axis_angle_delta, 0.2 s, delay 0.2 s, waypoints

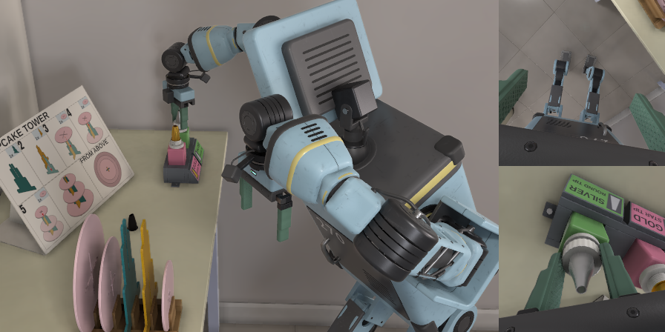R 122 -764 126, 0 0 -100, -3 100 0, 38. L 363 47 345, 0 0 -100, 0 -100 0, 110. Base. Camera 969 937 1096, -47 -72 -51, -84 54 0

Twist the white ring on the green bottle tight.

right position: 0.0 0.1 0.0; rotation: 0.02 0.01 -1.00 23.6; gripper: 5.0
left position: 0.0 0.0 0.0
base: 0.0 0.0 0.0
